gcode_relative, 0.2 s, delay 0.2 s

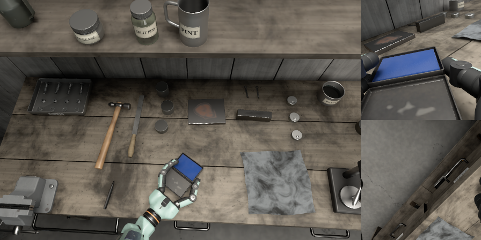R 576 69 297, 0 0 -100, 0 100 0, 152, tips 0 -92 177, 15 90 178, -15 90 178. L 739 398 58, 93 31 -18, 29 -95 -12, 89, tips 0 39 179, 15 -66 178, -15 -79 176. Camera 640 193 1022, 19 39 -90, 84 -53 -5

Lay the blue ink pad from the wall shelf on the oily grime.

T2 G91 G1 X-0.4 Y0.2 Z-4.6 A0.0 B0.0 C0.0 S74.3
